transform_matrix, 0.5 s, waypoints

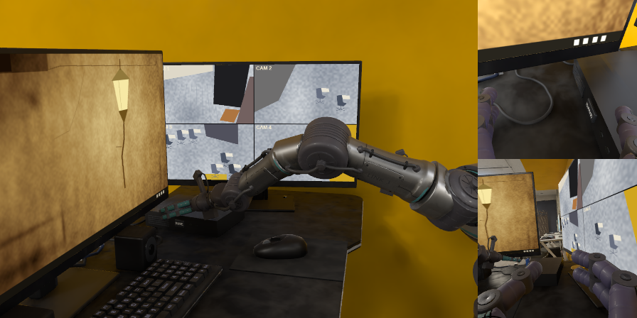R 332 113 154, 72 64 26, 67 -75 0, 22, tips 0 -17 96, 8 16 97, -8 16 96. L 469 510 77, 83 42 -37, 42 -90 -7, 83, tips 0 50 96, 8 -49 96, -8 -49 96. Camera -493 910 413, 85 -49 -21, -50 -87 -1
right matrix: -0.195 0.666 0.720 0.332 -0.171 -0.746 0.644 0.113 0.966 0.003 0.259 0.154; gripper: 0.022; thumb: 0.000 -0.017 0.096; index: 0.008 0.016 0.097; middle: -0.008 0.016 0.096
left matrix: 0.367 0.423 0.828 0.469 0.097 -0.903 0.418 0.510 0.925 -0.074 -0.373 0.077; gripper: 0.083; thumb: 0.000 0.050 0.096; index: 0.008 -0.049 0.096; middle: -0.008 -0.049 0.096

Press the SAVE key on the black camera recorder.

right matrix: -0.196 0.666 0.720 0.332 -0.172 -0.746 0.644 0.113 0.966 0.003 0.260 0.154; middle: -0.008 0.017 0.097
left matrix: 0.368 0.339 0.866 0.488 0.040 -0.936 0.349 0.540 0.929 -0.094 -0.358 0.036; thumb: 0.000 0.050 0.095; index: 0.008 -0.049 0.097
